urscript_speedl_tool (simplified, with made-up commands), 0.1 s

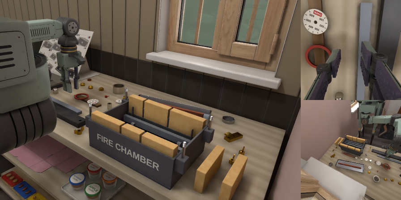R -314 367 923, 0 100 0, -58 0 -82, 32. Base. Camera 463, 2 41 91, 100 -6 0

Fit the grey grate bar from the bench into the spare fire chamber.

speedl(in_tool([-0.164, 0.068, 0.011, 0.00, 0.00, 0.00]), a=5)
rq_move(187)
set_base([0.000, 0.000, 0.00])
